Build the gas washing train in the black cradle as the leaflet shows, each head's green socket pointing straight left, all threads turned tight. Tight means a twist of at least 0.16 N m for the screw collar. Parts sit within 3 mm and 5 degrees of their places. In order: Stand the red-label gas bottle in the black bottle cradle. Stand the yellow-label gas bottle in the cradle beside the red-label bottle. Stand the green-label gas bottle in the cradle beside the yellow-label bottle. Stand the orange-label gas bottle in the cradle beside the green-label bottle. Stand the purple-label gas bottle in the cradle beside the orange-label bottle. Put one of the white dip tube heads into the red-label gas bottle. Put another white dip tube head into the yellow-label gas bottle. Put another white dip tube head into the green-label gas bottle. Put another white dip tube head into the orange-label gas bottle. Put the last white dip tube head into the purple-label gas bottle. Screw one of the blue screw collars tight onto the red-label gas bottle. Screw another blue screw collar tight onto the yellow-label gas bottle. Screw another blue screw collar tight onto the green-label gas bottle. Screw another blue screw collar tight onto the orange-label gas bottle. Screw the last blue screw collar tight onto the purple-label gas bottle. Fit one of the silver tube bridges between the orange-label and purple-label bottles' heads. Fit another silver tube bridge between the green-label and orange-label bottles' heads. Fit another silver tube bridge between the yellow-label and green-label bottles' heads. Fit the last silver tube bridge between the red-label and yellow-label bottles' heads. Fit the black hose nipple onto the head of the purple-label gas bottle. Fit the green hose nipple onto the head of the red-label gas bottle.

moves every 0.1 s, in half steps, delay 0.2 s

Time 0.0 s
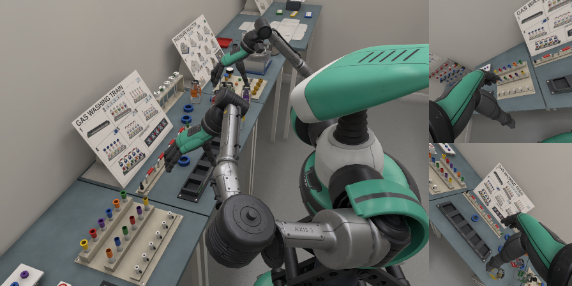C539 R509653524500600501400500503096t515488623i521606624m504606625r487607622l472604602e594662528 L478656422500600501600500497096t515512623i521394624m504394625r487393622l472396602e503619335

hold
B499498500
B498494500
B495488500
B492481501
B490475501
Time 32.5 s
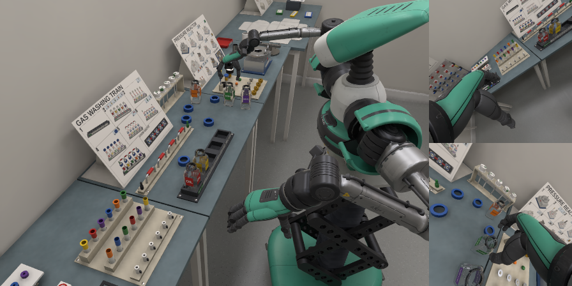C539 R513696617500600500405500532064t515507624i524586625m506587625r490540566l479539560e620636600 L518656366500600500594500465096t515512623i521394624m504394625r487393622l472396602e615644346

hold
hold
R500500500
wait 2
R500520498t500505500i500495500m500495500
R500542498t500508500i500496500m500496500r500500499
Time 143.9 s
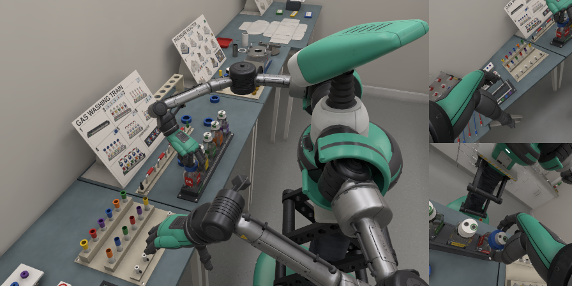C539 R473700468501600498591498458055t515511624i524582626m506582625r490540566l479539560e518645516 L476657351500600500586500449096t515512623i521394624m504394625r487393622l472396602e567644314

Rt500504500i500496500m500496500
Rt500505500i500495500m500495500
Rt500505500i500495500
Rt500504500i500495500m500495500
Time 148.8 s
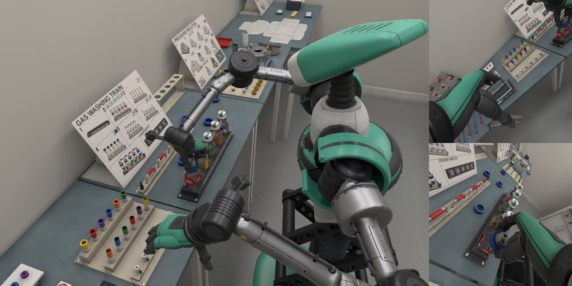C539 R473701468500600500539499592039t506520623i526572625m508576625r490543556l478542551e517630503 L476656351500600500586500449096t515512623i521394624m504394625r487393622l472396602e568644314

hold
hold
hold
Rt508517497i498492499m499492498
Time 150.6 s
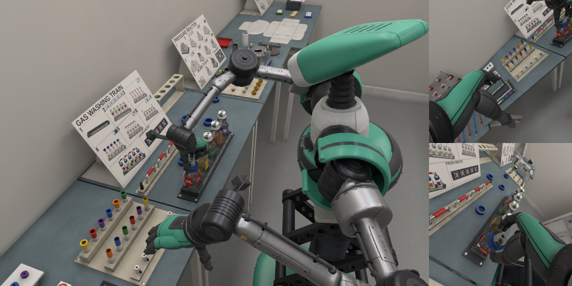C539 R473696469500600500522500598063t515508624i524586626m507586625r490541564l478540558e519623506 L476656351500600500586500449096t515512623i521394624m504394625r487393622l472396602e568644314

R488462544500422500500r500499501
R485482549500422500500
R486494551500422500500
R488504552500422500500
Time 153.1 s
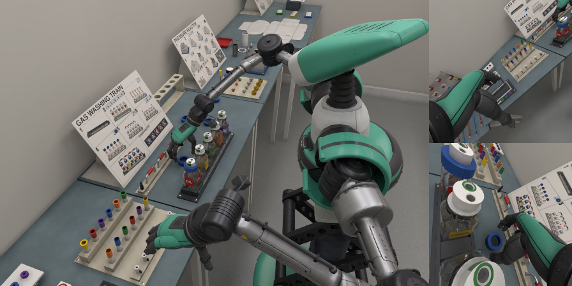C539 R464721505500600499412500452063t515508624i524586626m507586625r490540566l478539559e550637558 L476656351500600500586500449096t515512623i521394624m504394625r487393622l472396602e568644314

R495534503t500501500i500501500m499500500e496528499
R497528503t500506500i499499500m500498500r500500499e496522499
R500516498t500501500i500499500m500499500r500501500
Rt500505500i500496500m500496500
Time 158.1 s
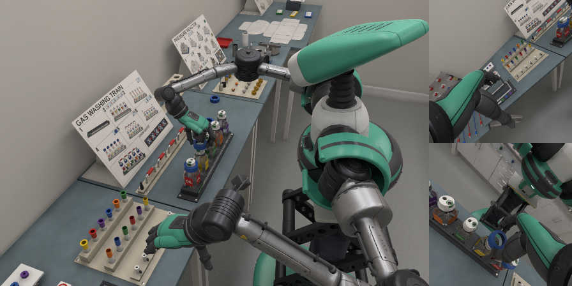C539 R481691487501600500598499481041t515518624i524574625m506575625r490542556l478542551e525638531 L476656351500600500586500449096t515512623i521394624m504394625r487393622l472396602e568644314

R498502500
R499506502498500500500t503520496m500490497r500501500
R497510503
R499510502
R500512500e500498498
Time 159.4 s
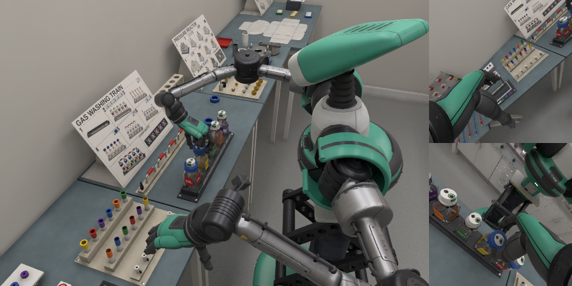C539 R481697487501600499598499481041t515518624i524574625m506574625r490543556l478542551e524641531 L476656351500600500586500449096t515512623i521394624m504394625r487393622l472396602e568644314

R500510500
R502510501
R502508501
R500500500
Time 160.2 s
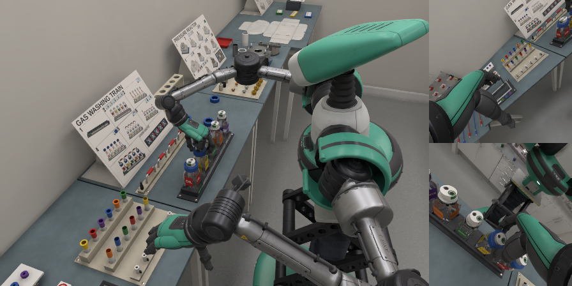C539 R481699487501600499598499481041t515518624i524574625m506574625r490543556l478542551e524642530 L476656351500600500586500449096t515512623i521394624m504394625r487393622l472396602e568644314

hold
R500500502500544500500
R500500500500586500500t503529492i498486497m499486495e534506555
R500500502500610498500t503531491i498485497m499485495
R500500502500612498500e560500578
R500500500500614498500t504531491m500484495
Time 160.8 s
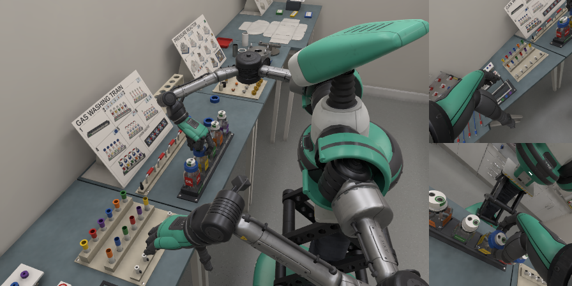C539 R481699487500600500585500447041t515518624i524574625m506574625r490543556l478542551e530643539 L476656351500600500586500449096t515512623i521394624m504394625r487393622l472396602e568644314

R500500500500614500500
R500500500500614500500e579488569
R500500500500614500500
R500500500498608500500
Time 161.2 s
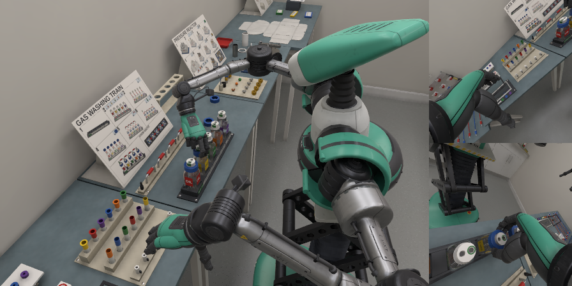C539 R481699487501600500523500403040t516519624i524574625m506574625r490543556l478542551e543642553 L476656351500600500586500449096t515512623i521394624m504394625r487393622l472396602e568644314

R500500500498602500500e558474533
R500500500500594500500
R500500500500588500500
R500500498500586500500
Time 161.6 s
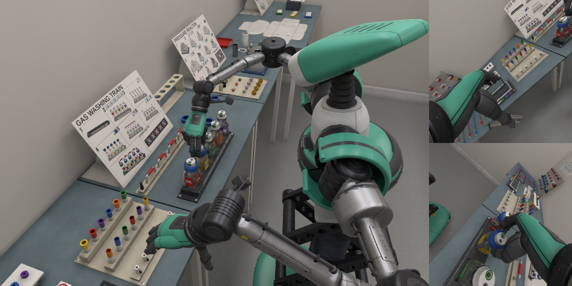C539 R481699486501600499452500412040t516519624i524574625m506574625r490543556l478542551e555636561 L476656351500600500586500449096t515512623i521394624m504394625r487393622l472396602e568644314

R500500500500588500500
R500500500500590500500
R498500500500596500500
R498500500502604500500t501530491i498484496
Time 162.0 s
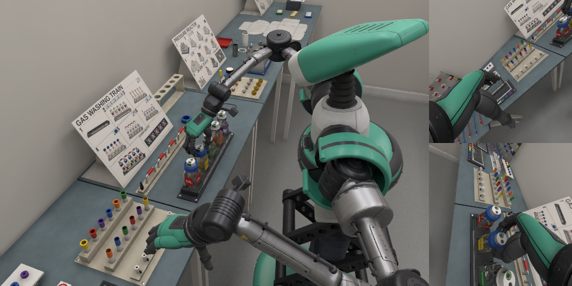C539 R481699486501600499411500454040t516519624i524574625m506574625r490543556l478542551e556633561 L476656351500600500586500449096t515512623i521394624m504394625r487393622l472396602e568644314

R498500500501610498500e429490454
R498500500501612498500
R498500500502614500500e414492426
R498500500502614500500
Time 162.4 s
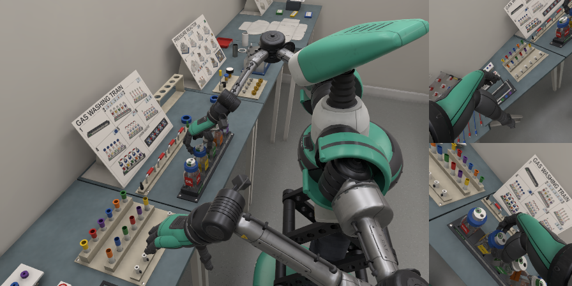C539 R481700486501600498403501523040t515519624i524574625m506574625r490543556l478542551e544632553 L476656351500600500586500449096t515512623i521394624m504394625r487393622l472396602e568644314

R500500502501614498500e427508421
R502502501501614496500t504531491e437498421
R502502500501614496500e448466416
R502502500501614496500e460440411
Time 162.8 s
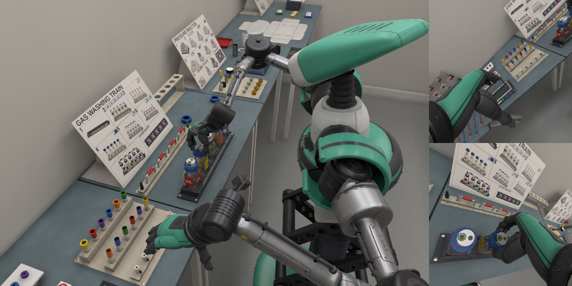C539 R480700487500600498447502585040t514518624i524574625m506574625r490543556l478542551e530632539 L476656351500600500586500449096t515512623i521394624m504394625r487393622l472396602e568644314

R502500501501614498500e468440411
R502500501501614498500i497485497e478460427 Le500502500
R500500502500590498500t502516497i499492499m500492498e487478448
R500500500500548498500t500501500i501500500m500499500
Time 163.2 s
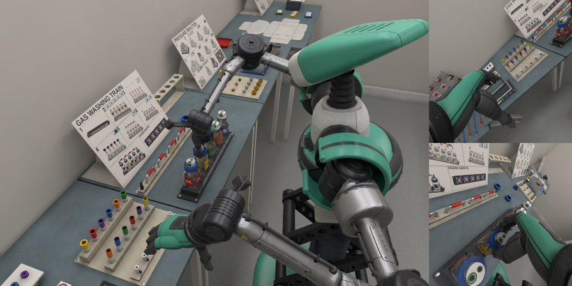C539 R481700487500600499521501598040t514518624i524574625m506574625r490543556l478542551e524622522 L476656351500600500586500449096t515512623i521394624m504394625r487393622l472396602e568644314

R500500500500516498500t500499500i501501500m500501500
Rt500499500i500502500m500502500
Rt500499500i499502500m500502500
Rt501499500i500503500m500503500
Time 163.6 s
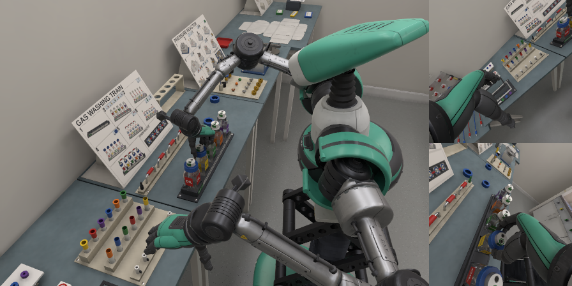C539 R480700488500600500551500586044t514515624i525575625m506575625r490543556l478542551e523621519 L476656351500600500586500449096t515512623i521394624m504394625r487393622l472396602e568644314

Rt501494500i500506500m500506500r500499502l500499503
Ri500505500m500505500r500498506
Rt501497500r500499505l501498506
Rt501500500i499501500r500499503l500499504
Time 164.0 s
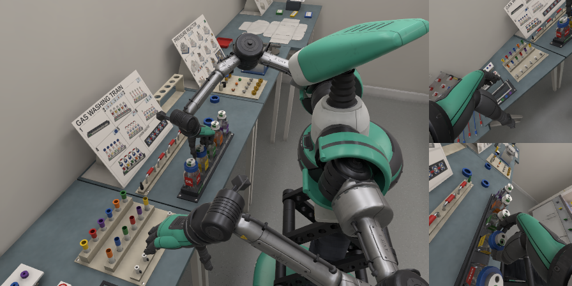C539 R480700487500600499551500586053t514512624i525579625m506580625r490542557l478541552e523621519 L476656351500600500586500449096t515512623i521394624m504394625r487393622l472396602e568644314

Rr500500502l500500503
Rt500501500r500500502l500500502
Rt500501500r500500502
Rr500500502
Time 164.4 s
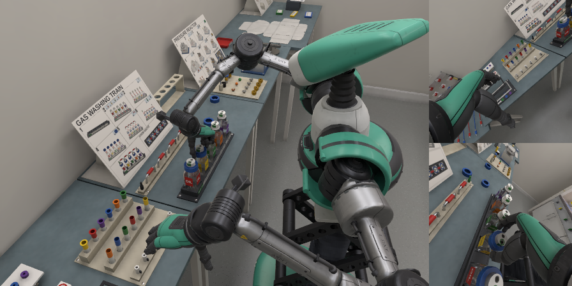C539 R480700487500600499551500586055t515511624i524581625m506582625r490541563l478540558e523621519 L476656351500600500586500449096t515512623i521394624m504394625r487393622l472396602e568644314

Rr500500502l501500501
R502500500500492500500
R502500500498454500500r500499501
R500498500498412500500r500499501l500499501
R500498500500388502500e528460530
R500498500500384502500
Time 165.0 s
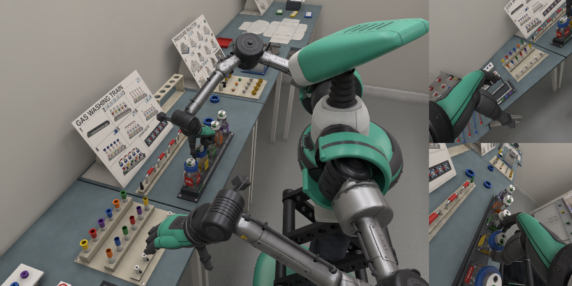C539 R481700487501600499533501594055t515511624i524581625m506582625r490541565l479540559e524619522 L476656351500600500586500449096t515512623i521394624m504394625r487393622l472396602e568644314

R500498500500382502500
R500498500500382502500e549478564
R502500500500382502500
R501500498500384500500
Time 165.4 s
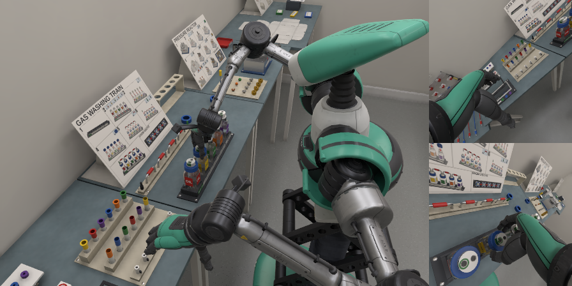C539 R480700487501600499454501589055t515511624i524581625m506582625r490540566l479539560e532613532 L476656351500600500586500449096t515512623i521394624m504394625r487393622l472396602e568644314

R501500498500384500500e570542602
R500498500498384500500
R499500504499388502500
R499500504498394500500
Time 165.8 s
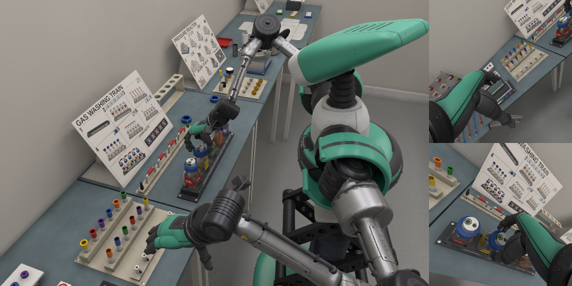C539 R481700486501600499404502527055t515511624i524581625m506582625r490540566l479539560e546618550 L476656351500600500586500449096t515512623i521394624m504394625r487393622l472396602e568644314

R500500502498406500500
R498498500498420500500
R496498501498428500500
R497500503498428500500e504550517
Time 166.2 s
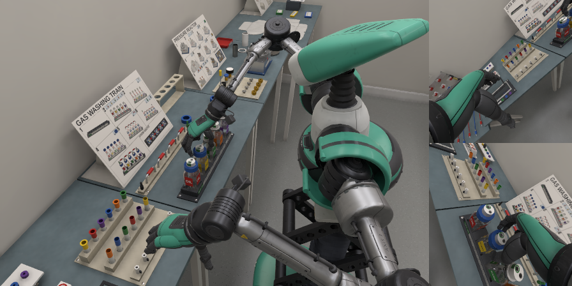C539 R481700486501600500409501458055t515511624i524581625m506582625r490540566l479539560e555621557 L476656351500600500586500449096t515512623i521394624m504394625r487393622l472396602e568644314

R499500502498424500500e500578518
R500502502498422500500e488586511
R500498502498414500500
R502502501498402500500
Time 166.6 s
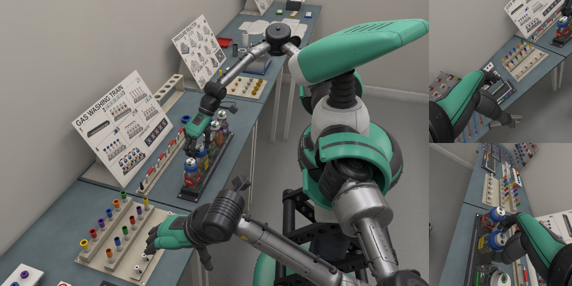C539 R481700486501600499441500419055t515511624i524581625m506582625r490540566l479539560e554633560 L476656351500600500586500449096t515512623i521394624m504394625r487393622l472396602e568644314

R500498500499390502500
R501500498499384502500
R500500498499382502500
R500500500500382502500e419508423
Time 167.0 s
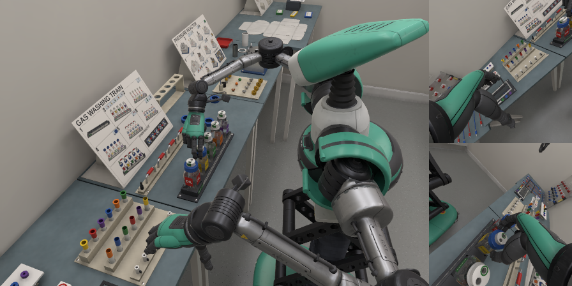C539 R481700487501600499505499400055t515511624i524581625m506582625r490540566l479539560e544641554 L476656351500600500586500449096t515512623i521394624m504394625r487393622l472396602e568644314

R500502502500382502500e424494418
R500500500502380501500e431482412
R500500500502398501500
R498496500502440501500
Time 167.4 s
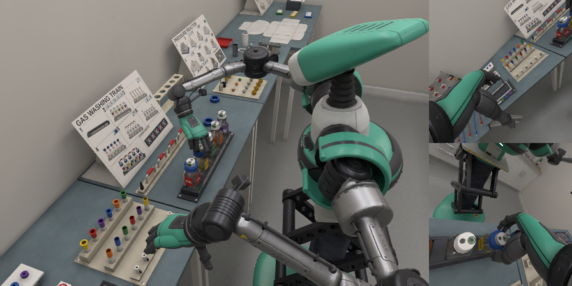C539 R481700487500600497576498435055t515511624i524581625m506582625r490540566l479539560e529642538 L476656351500600500586500449096t515512623i521394624m504394625r487393622l472396602e568644314

hold
hold
R500500502502500500500t500505500i500496500m500496500
Ri500495500
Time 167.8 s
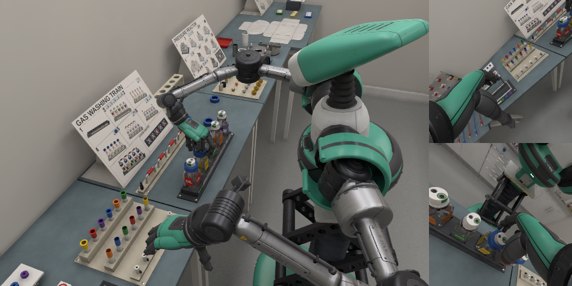C539 R481700487501600498594499467055t515511624i524581625m506582625r490540566l479539560e526641533 L476656351500600500586500449096t515512623i521394624m504394625r487393622l472396602e568644314

Rt500505500i500495500m500495500
Rt500504500i500495500m500496500
Rt500504500i500495500m500496500
Rt500499500i500499500m500501500
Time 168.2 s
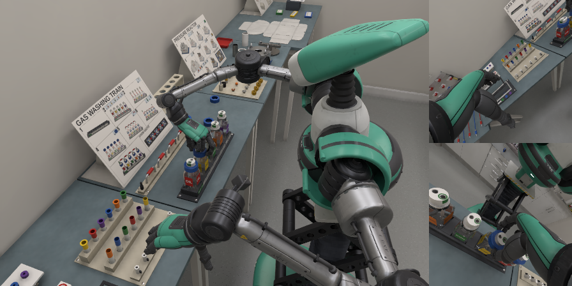C539 R481700487501600499594498467046t515516624i524577625m506577625r490540566l479539560e526641533 L476656351500600500586500449096t515512623i521394624m504394625r487393622l472396602e568644314

Rt500510499i500496499m500496499r500500499l500500499
Rt501522496i499491498m500491498r500500497l501500498
Rt503532492i498485497m500485496l501500497
Rr500500497
Rt503531491i498483496m500484495r500500497l501500497
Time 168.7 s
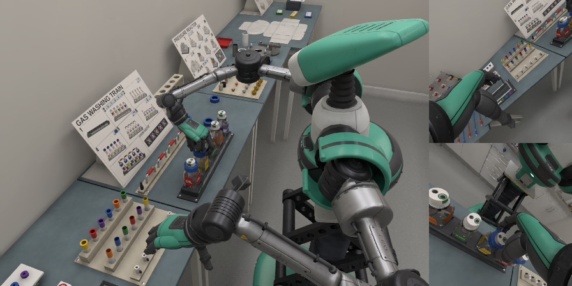C539 R481700487501600499594499467041t515519624i524575625m506576625r490540563l479539558e526641533 L476656351500600500586500449096t515512623i521394624m504394625r487393622l472396602e568644314

Rr500500497
Rr500500497l500501498
Rr500500497l500500498
hold
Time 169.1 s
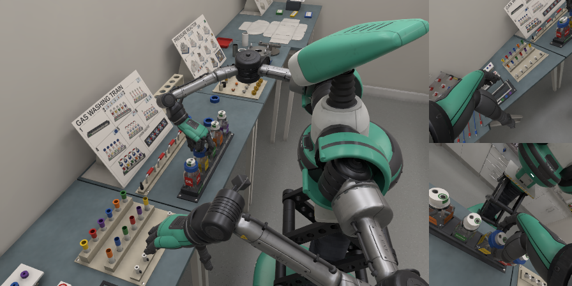C539 R481700487501600499594499467041t515519624i524574625m507575625r491540559l479539554e526641533 L476656351500600500586500449096t515512623i521394624m504394625r487393622l472396602e568644314

R502500500500502500500r500501498l500501498
R502500500500534500500
R502500500502574500500e533500550
R500500502502600500500r499501499l500501499
R500500500500608498500e559498574
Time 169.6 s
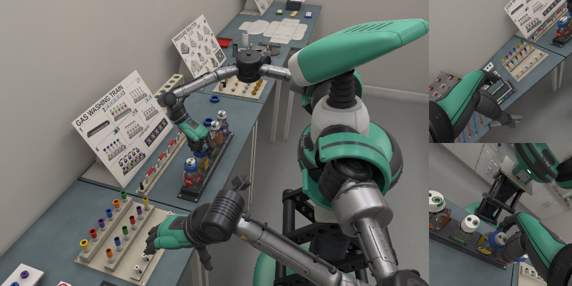C539 R481700487500600499584499446041t515519624i524574625m507575625r491541558l479540552e528641537 L476656351500600500586500449096t515512623i521394624m504394625r487393622l472396602e568644314

R500500500498610499500
R500500500500610500500r500501499l500501499e575490572
R500500500500610500500
R500500500500610500500e573478552
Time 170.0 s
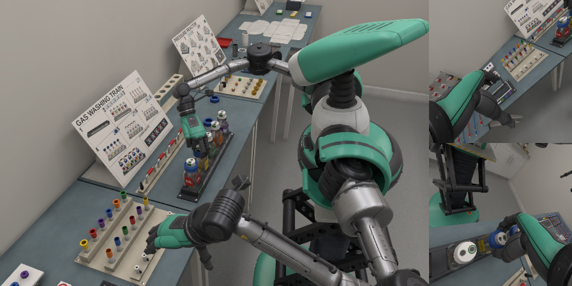C539 R481700487501600500525499403041t515519624i524574625m507575625r490541557l478541551e541640551 L476656351500600500586500449096t515512623i521394624m504394625r487393622l472396602e568644314

R500500500500604500500
R500500500500596500500e547462523
R498500500500590500500
R498500500500584500500
